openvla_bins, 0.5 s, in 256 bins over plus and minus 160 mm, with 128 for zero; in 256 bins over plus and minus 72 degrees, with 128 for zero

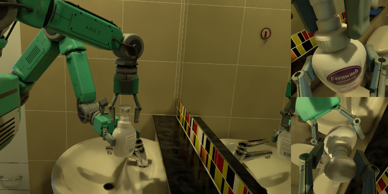R -64 66 731, -6 97 22, 99 3 10, 58. L -60 127 739, 67 32 -67, -73 11 -67, 85. Base. Camera 384, 5 -98 -21

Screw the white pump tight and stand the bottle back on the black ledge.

102 67 129 127 129 125 177 130 127 134 128 127 127 124 128 128 128
